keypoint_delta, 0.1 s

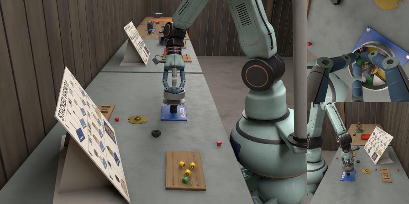R 85 395 1127, -2 90 -44, 5 44 90, 11, tips 0 -12 146, 13 6 146, -13 6 146. Base. Camera 512, 0 37 93, 100 0 0

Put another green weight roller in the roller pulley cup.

R500500500500498496500502504t500496500i500501500m500501500
